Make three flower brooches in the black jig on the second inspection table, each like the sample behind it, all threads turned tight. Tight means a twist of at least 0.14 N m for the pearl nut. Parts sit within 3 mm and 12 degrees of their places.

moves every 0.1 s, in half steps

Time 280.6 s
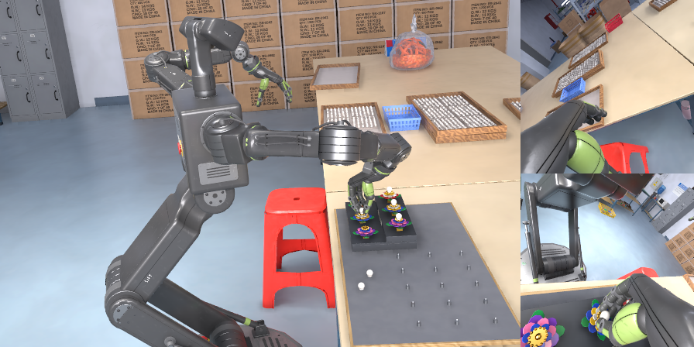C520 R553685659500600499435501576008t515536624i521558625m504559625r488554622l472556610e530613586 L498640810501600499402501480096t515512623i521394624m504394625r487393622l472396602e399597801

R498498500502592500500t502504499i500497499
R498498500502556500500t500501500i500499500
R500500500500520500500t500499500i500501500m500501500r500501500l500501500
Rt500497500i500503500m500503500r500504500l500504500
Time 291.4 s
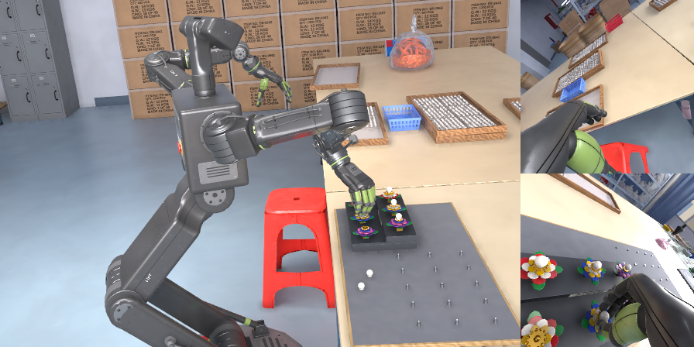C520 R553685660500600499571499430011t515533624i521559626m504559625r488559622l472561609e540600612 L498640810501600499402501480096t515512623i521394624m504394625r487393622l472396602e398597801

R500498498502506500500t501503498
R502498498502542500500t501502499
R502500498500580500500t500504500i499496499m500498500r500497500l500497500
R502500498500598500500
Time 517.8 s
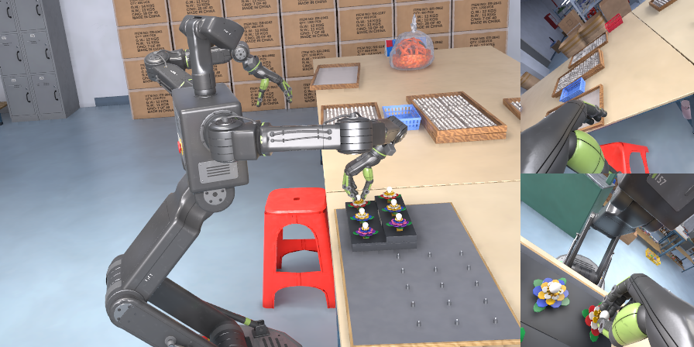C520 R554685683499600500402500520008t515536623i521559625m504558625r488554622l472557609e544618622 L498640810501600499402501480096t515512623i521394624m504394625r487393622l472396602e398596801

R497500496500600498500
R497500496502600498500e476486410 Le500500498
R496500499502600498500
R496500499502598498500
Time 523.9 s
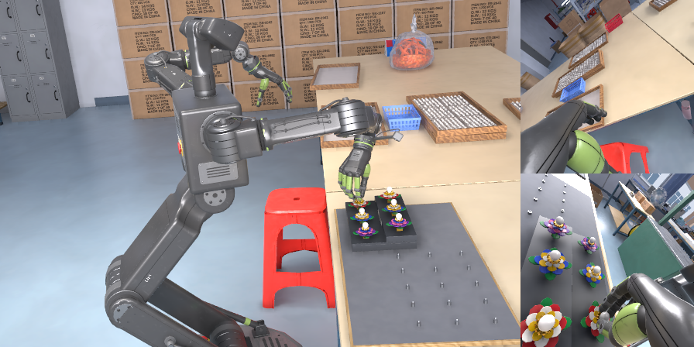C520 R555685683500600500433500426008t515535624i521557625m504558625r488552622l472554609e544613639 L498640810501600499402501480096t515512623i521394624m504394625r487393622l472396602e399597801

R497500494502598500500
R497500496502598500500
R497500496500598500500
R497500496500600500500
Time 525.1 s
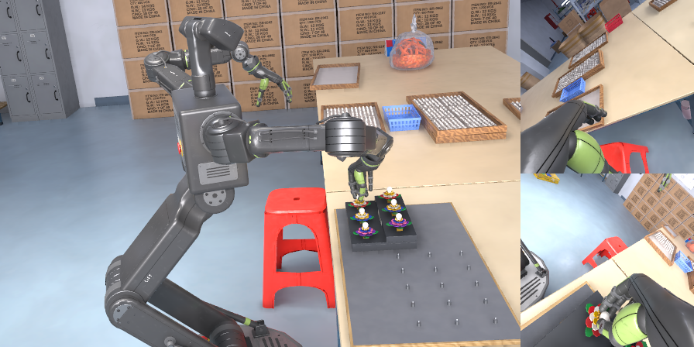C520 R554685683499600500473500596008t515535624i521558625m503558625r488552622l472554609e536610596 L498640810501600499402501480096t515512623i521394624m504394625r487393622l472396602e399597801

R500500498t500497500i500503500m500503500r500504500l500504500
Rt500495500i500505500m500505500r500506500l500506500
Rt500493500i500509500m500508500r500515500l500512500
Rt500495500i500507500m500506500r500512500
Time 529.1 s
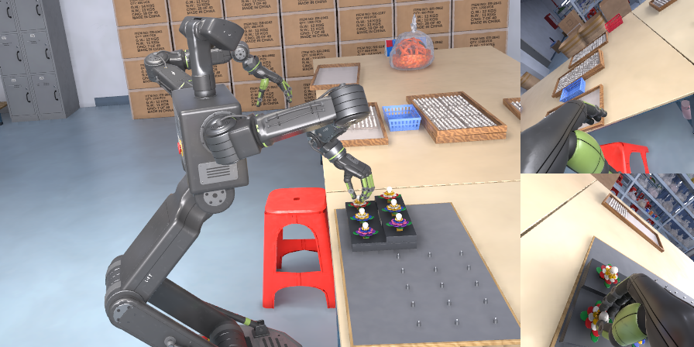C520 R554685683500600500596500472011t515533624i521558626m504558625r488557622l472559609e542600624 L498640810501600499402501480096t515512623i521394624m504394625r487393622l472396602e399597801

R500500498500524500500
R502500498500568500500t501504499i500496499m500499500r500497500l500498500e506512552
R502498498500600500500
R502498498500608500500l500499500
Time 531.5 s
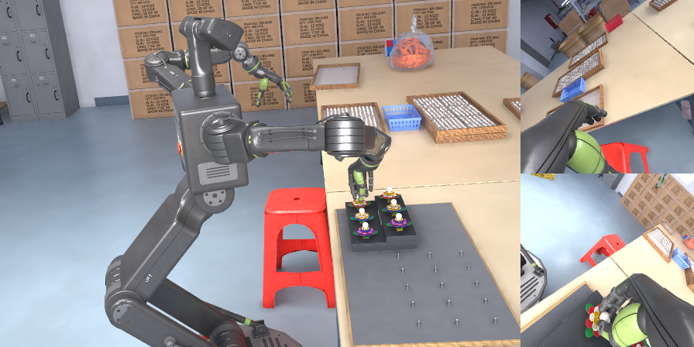C520 R554685683500600500475500597010t514533624i522557626m504558625r488552622l472554609e536610596 L498640810501600499402501480096t515512623i521394624m504394625r487393622l472396602e398597801

R500500498t500493500i500511500m500509500r500514500l500511500
R498500498502500500500t500496500i499511499m500509500r500511500
Ri499506500m500505501r500509500l500507500
Rm500501501l500506500
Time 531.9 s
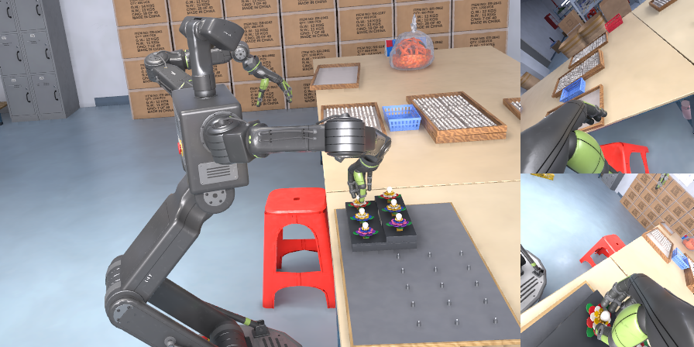C520 R554685683500600500475500597025t514528624i521568625m504568625r488565622l472564609e535611595 L498640810501600499402501480096t515512623i521394624m504394625r487393622l472396602e399597801

R500498498500476500500i500499500
R501498496498432500500t501500501m500499500
R502500498500402500500i500499500
R502500500500392500500
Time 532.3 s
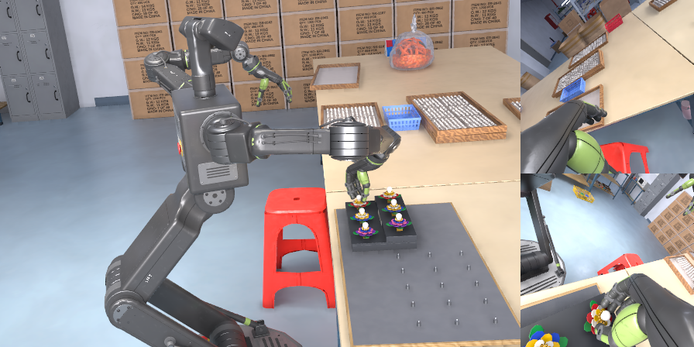C520 R554685683500600500436500577024t515528624i521567625m504567626r487567622l472568609e539616602 L498640810501600499402501480096t515512623i521394624m504394625r487393622l472396602e399597801

R500498498500392500500
R500496498500392500500
R500498498498392500500
R500498500498390500500
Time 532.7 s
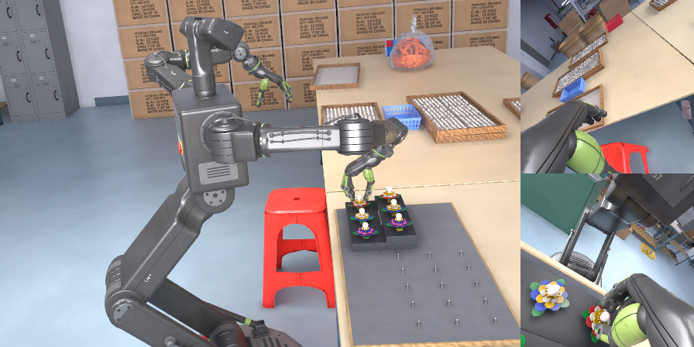C520 R554685683500600501400500507024t515528625i521566626m504567626r487567622l472568609e544618622 L498640810501600499402501480096t515512623i521394624m504394625r487393622l472396602e399597801

R502498500498390500500
R502498498498392500500e501484575
R502498498500392498500
R500496500500392498500
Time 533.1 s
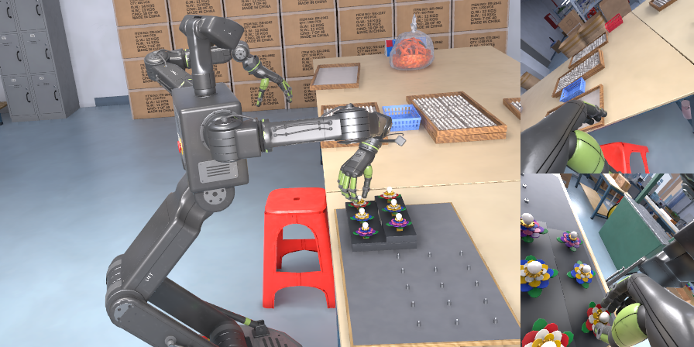C520 R554685683499600501427500431024t515528625i521566626m504567626r487567622l472568609e544616637 L498640810501600499402501480096t515512623i521394624m504394625r487393622l472396602e398596801

R500498500498392498500
R500496500500392498500
R498498500500394500500
R498498500500392500500
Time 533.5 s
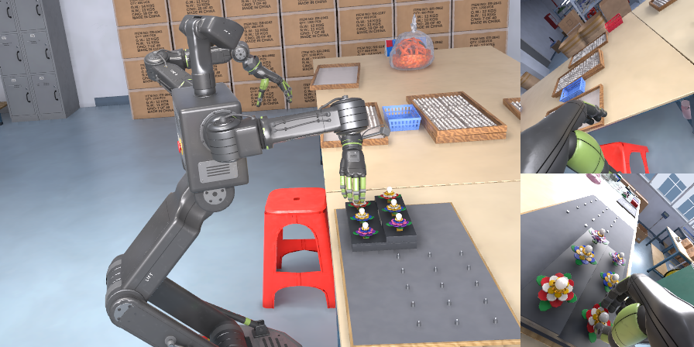C520 R554685683500600500500500400024t515528625i521566626m504567626r487567622l472568609e544611640 L498640810501600499402501480096t515512623i521394624m504394625r487393622l472396602e398596801

R498498498500392500500
R498498498500394500500e496462470
R498498500500418500500
R498498498500462500500
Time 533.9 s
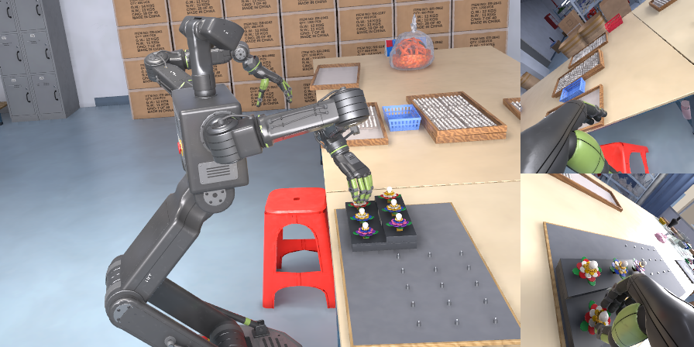C520 R554685683500600500569500427024t515528625i521566626m504567626r487567622l472569609e543604634 L498640810501600499402501480096t515512623i521394624m504394625r487393622l472396602e399597801

hold
R500500498500500500500
hold
R500498498t500506500i500494500m500494500r500495500l500495500
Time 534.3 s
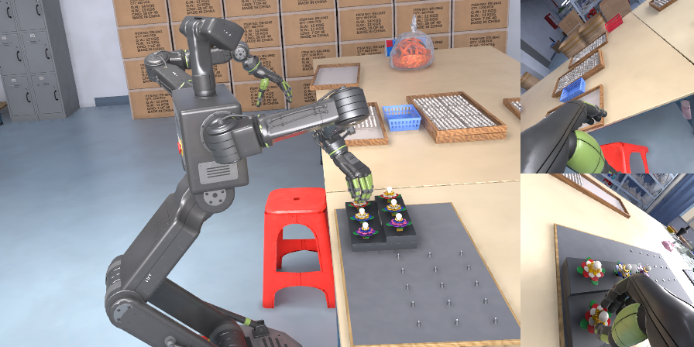C520 R554685683500600500572500430024t515528625i521566626m504567626r487567622l472569609e543603633 L498640810501600499402501480096t515512623i521394624m504394625r487393622l472396602e399597801

hold
Rt500506500i500494500m500494500r500495500l500495500
Rt500502499i500498499m500499499r500495500l500496500
Rt500506498i500496499m500498499r500493500l500493500
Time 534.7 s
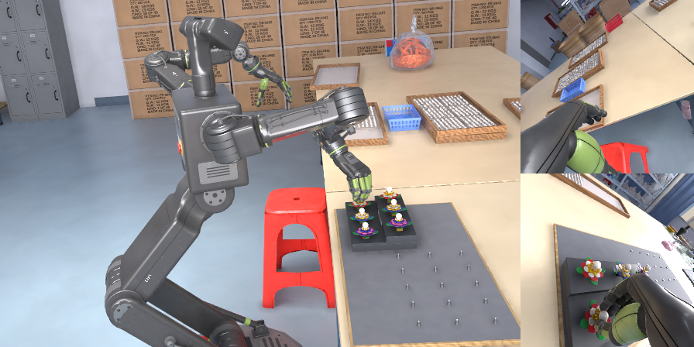C520 R554685683500600500572500430012t515533625i521561626m504560625r487561622l472563609e543603633 L498640810501600499402501480096t515512623i521394624m504394625r487393622l472396602e399597801

Rt500507497
R500500498500524500500t500504499m500499500
R502500498500564500500
R502500498500590500500
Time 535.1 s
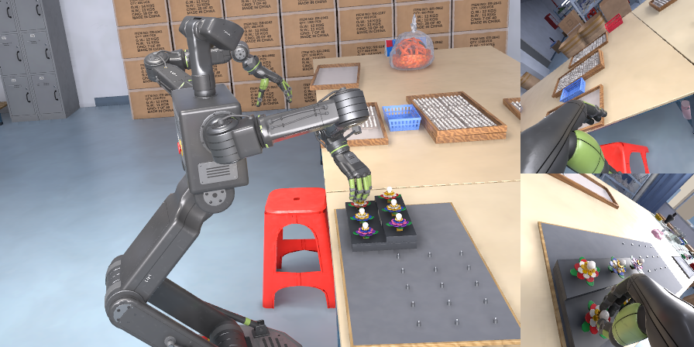C520 R554685683500600500554500416010t515535624i521560625m504560625r487555622l472557609e544605636 L498640810501600499402501480096t515512623i521394624m504394625r487393622l472396602e399597801

R500500498500598500500t502504499m500499500
R499500496500600500500t502505499i500497499
R499498494500600500500t502506499m500498499
R499498496500600500500r500499500
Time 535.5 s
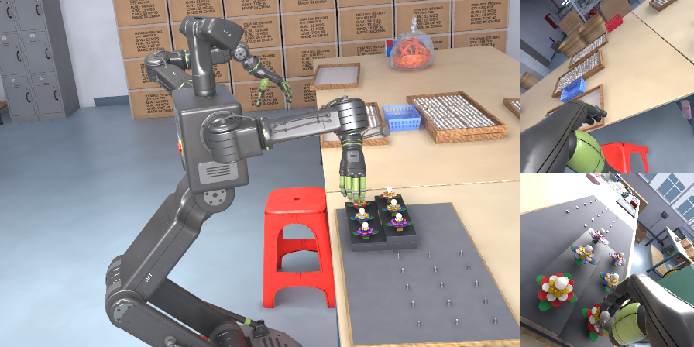C520 R554685683500600500481500402008t515536624i521559625m504559625r487555622l472557609e544613640 L498640810501600499402501480096t515512623i521394624m504394625r487393622l472396602e399597801

R499500496500600500500i499496499m500498499l501499500e500518490
R499500496500600500500
R499500496500600500500
R497500496500578500500t501503499i500498499m500499500
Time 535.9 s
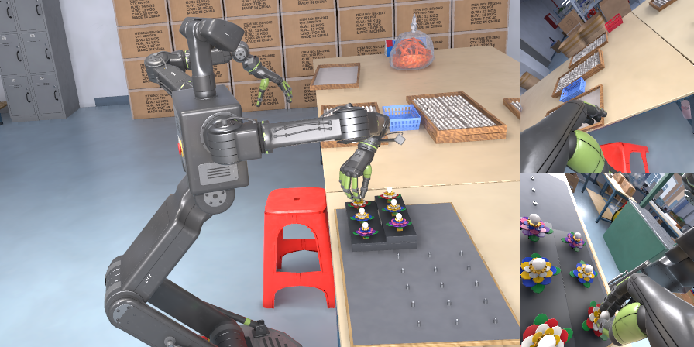C520 R554685683499600500418499442008t515536624i521558625m504559625r487554622l473556609e545617636 L498640810501600499402501480096t515512623i521394624m504394625r487393622l472396602e399597801

R500498498500536500500t500501500i501500500m500501500l499501500
Rt500498500i500503500m500502500r500503500l499503500
Rt501496500i500505500m500504500r500505500l500505500
R498498498502500498500t501492500i500507500m500507500r500507499l500512500
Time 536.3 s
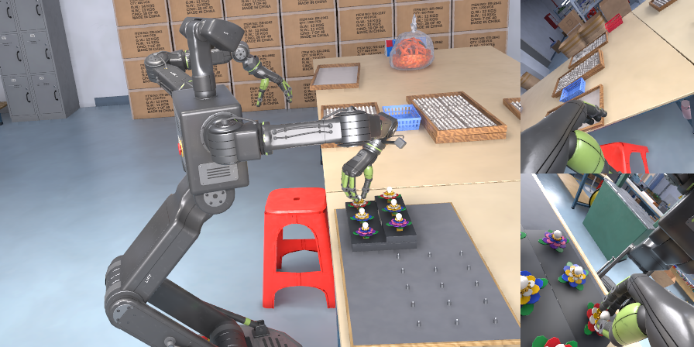C520 R554685683499600500410499456013t514534624i521561625m504561625r488557622l472558609e545618634 L498640810501600499402501480096t515512623i521394624m504394625r487393622l472396602e399597801

Rm500505500r500508500l500510500
R499498496500500500500t500496500i500503500r500508500l500507500
hold
R498500500
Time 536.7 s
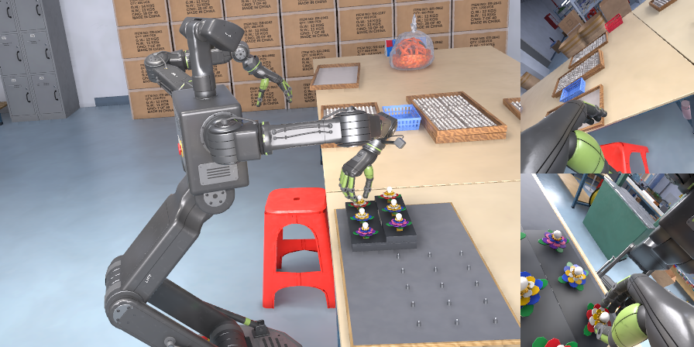C520 R554685683500600500410500457024t515527624i521566625m504566625r487566621l472568609e545618633 L498640810501600499402501480096t515512623i521394624m504394625r487393622l472396602e399597801

R498498502
Rt500505500i500490500m500490500r500496500l500495500
hold
Rt500505500i500495500m501495500r500496500l500495500
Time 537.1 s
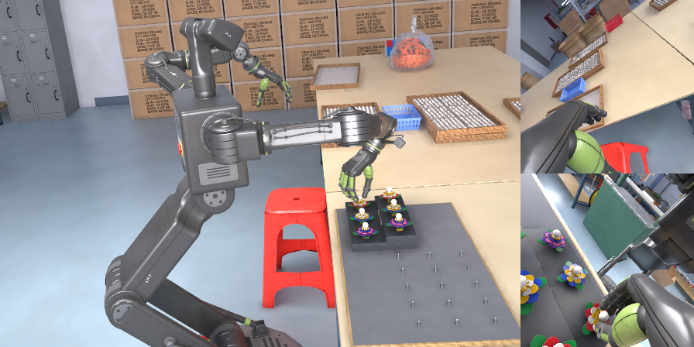C520 R554685683500600500410500457013t515531624i521559626m503559625r487564621l472565609e545618634 L498640810501600499402501480096t515512623i521394624m504394625r487393622l472396602e399597801

Rt500504500i500499500m501498500r500495500l500495500
Rt500500499i500498500r500492500l500492500
Rt501506498i499494498m500498499r500491500l500492500
Rt501508497i499493497m500497499
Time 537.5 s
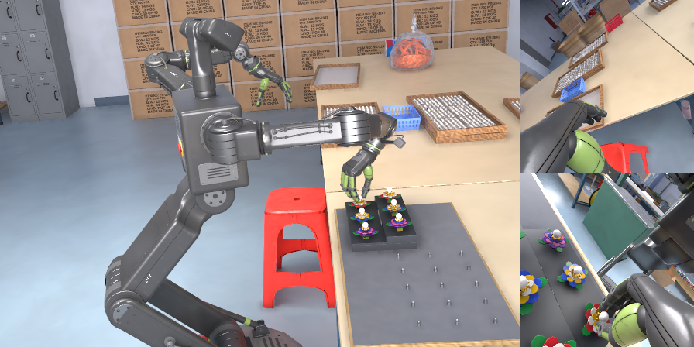C520 R554685683500600500410500457010t515532624i521558626m504557625r487556622l472557609e545618634 L498640810501600499402501480096t515512623i521394624m504394625r487393622l472396602e399597801

Rt501509498i499494498m500498499
Rt501510497
Rt501511497i500493498m500497499r500499500
R500498498500524500500t502513496i500491497
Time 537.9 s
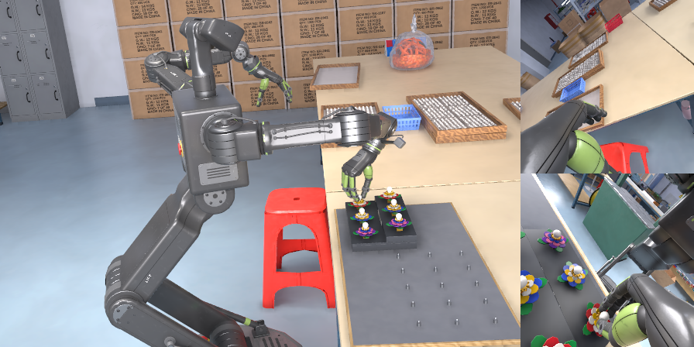C520 R554685683500600500410500457008t515534623i521558626m504557625r487552621l472554609e545618634 L498640810501600499402501480096t515512623i521394624m504394625r487393622l472396602e399597801

R499500496500568500500
R499500494500596500500t502513496i499490497m500495498r500499500l500498500
R499498494502606500500t502514496m500494498
R499498494502606498500t503516495i499489496r500499500
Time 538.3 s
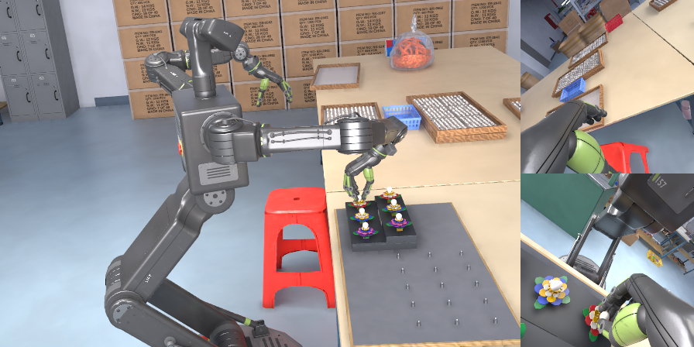C520 R554685683500600500402500518007t514535623i521557626m504557625r487551621l472553609e544619620 L498640810501600499402501480096t515512623i521394624m504394625r487393622l472396602e399597801

R497500494500608498500t503516494m501493497e477486402
R497500494500610500500t503516495i499488496r500499500l501499500
R499500494502608500500t503514495i499489496r500499500
R499500494502568500500t503512496i499490497m500493498
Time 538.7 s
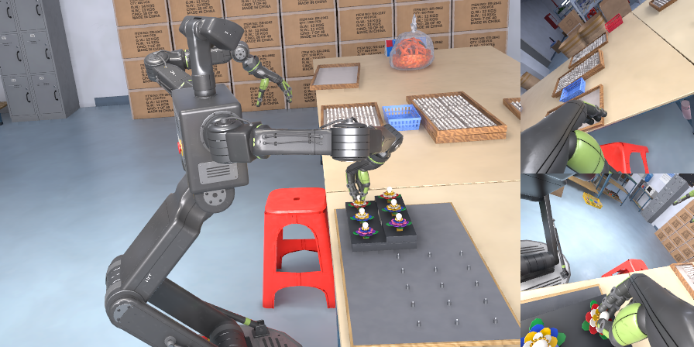C520 R554685683500600499445500584006t514535624i522556626m504557625r487550621l473552609e538615600 L498640810501600499402501480096t515512623i521394624m504394625r487393622l472396602e398597801

R499500496502500500500t503511497i499491497m500495498
R500500498500466500500t501506498i499496498m500497499
R502502498500476500500t499501500i500501500m500501500
Rt499499500i500502500m500503500r500503500l500503500
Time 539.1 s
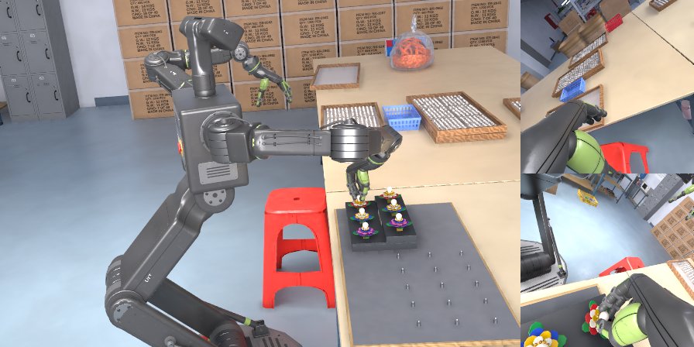C520 R554685683500600500440500580008t515534624i522558626m504556625r487550621l473552609e539616601 L498640810501600499402501480096t515512623i521394624m504394625r487393622l472396602e398597801

R499500496t499496500i500504500m500505500r500505500l500505500
Rt500492500i500511500m501508500r500512500l499513500
Rt500494500i499510499m501510500l500514500
Rm500509500r500508500l500510500
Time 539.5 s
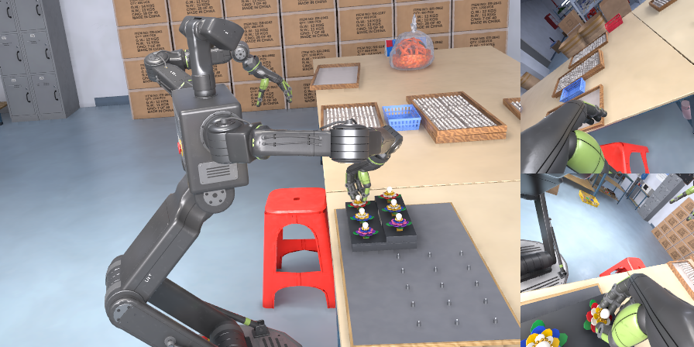C520 R554685682500600500440500580023t515528624i522567626m505565625r487560621l472563609e538616601 L498640810501600499402501480096t515512623i521394624m504394625r487393622l472396602e399597801

Ri499500499m500503500r500507500l500506500
R500498500500480500500i500498500m499499500
R500498500500444500500
R502498500500418500500
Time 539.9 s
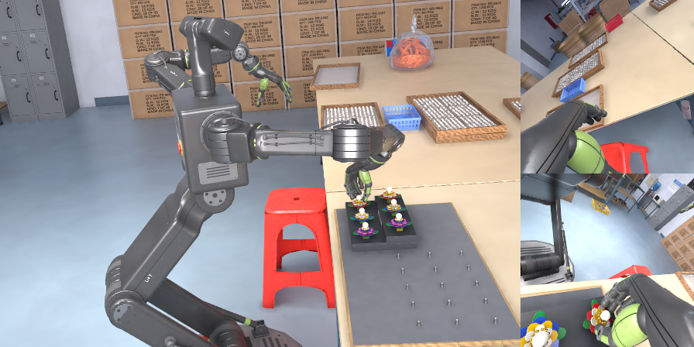C520 R554685682500600500425500567025t515527624i521567625m504567625r487567621l472569609e540617606 L498640810501600499402501480096t515512623i521394624m504394625r487393622l472396602e398597801

R502498502500410500500
R500498502500408500500
R500498500500408500500
R500498500498408500500
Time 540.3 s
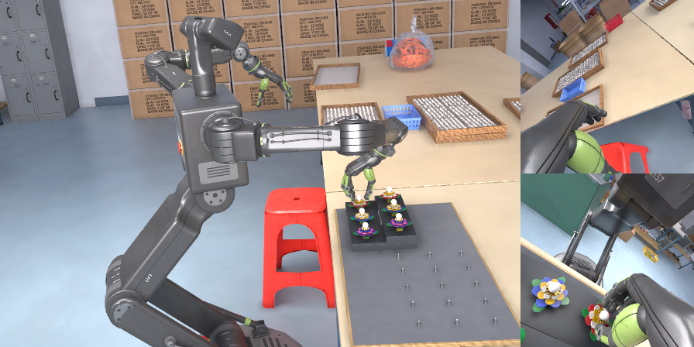C520 R554685683500600501400500505025t515527624i521567625m504567625r487567621l472569609e544619623 L498640810501600499402501480096t515512623i521394624m504394625r487393622l472396602e399597801

R498498500498408500500e503488574
R498498500500430500500
R500498500500468500500
hold
